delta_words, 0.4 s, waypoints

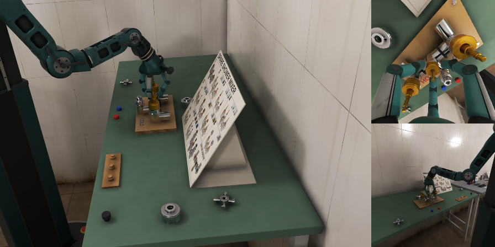R -153 604 1273, -4 100 -2, -93 -4 -37, 39, tips 0 -28 152, 24 14 152, -23 14 152. Base. Camera 1544, -2 50 87, 100 5 0

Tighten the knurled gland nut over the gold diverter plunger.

R down 1 near 1 tipaway 0 close 6t500504500i496498500m504498500 B500500500
